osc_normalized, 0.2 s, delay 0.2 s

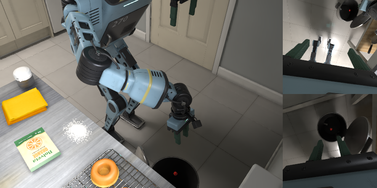R 622 -226 677, 17 0 -98, -1 -100 0, 40. L 432 -23 1050, 0 0 -100, 0 -100 0, 110. Camera 899 -764 1468, -49 54 -69, 74 67 0

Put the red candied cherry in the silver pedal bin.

[-0.037, 0.000, 0.132, -0.007, 0.063, 0.001, 0.28, 0.000, 0.000, 0.000, 0.000, 0.000, 0.000, -1.00]
